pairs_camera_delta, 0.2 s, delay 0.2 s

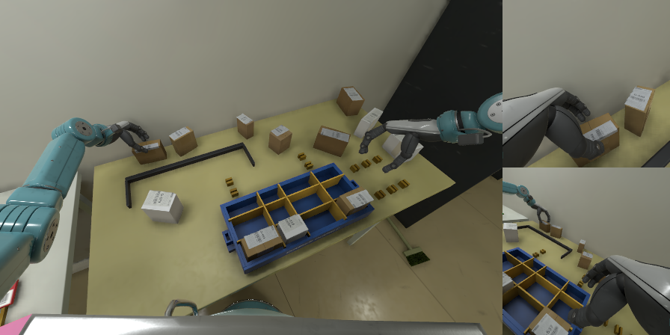R 318 -24 519, -33 72 62, -49 -69 54, 56, tips 15 12 124, 21 82 126, 4 82 125. L -386 -88 736, 45 43 78, 29 76 -58, 51, tips 15 -13 125, 21 -80 125, 4 -78 125. Base. Head 1 52. Camera 611, 0 -62 -79

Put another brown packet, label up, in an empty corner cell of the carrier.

R: position x=+0 y=+0 z=+0 grip=+1 thumb thumb_x=+0 thumb_y=-1 thumb_z=+1 index index_x=+0 index_y=+0 index_z=+0 middle middle_x=+0 middle_y=+0 middle_z=+0 | L: position x=+0 y=+9 z=+11 rotation rx=-0.3 ry=+0.2 rz=+0.1 grip=-13 thumb thumb_x=+0 thumb_y=-6 thumb_z=+0 index index_x=+0 index_y=+8 index_z=+0 middle middle_x=+0 middle_y=+7 middle_z=+0 | base forward=+0 left=+0 turn_left=+0.0 | head pan=-0.1 tilt=+0.1
